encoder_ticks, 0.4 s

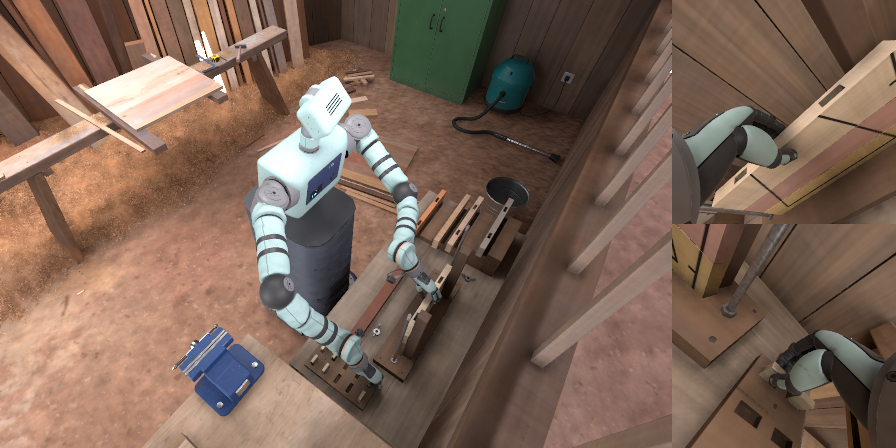R joints 85 65 -118 81 43 -20 92, 586 -372 44, 0 0 -100, 100 0 0, 6, tips 13 31 105, 19 50 105, 4 50 106. L joints 74 7 -54 71 45 -101 103, 600 -82 175, 14 -1 -99, -99 -9 -14, 17, tips 12 -33 104, 18 -62 105, 4 -64 105. Torso joints 215. Base. Camera 710 -736 1286, -38 51 -77, 80 60 0
3010,2789,703,2971,2537,1825,3098,6,13,31,105,19,50,105,4,50,106,2886,2123,1435,2851,2555,896,3225,17,12,-33,104,18,-62,105,4,-64,105,215,0,0,2048

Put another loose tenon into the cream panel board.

3010,2789,703,2970,2538,1826,3097,0,12,38,103,18,46,105,4,46,105,2885,2121,1432,2845,2551,904,3223,3,13,-49,98,17,-55,104,4,-56,103,215,0,0,2048
